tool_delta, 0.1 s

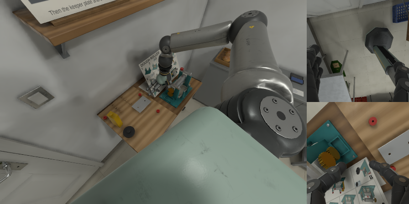R 64 587 498, 0 100 1, -94 0 -34, 41, tips 0 -30 145, 23 103 129, 0 28 147, -23 103 129. L -521 188 -150, 2 100 1, 81 -2 59, 126, tips 0 76 145, 23 -74 147, 0 -74 147, -23 -74 147. Base. Head -36 56. Camera 766, 0 83 55, 100 0 0

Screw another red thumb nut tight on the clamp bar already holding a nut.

R526524534499501477500t500500499i500500500m500500499r500500500 L500500500500500500500 B500500500 E501500
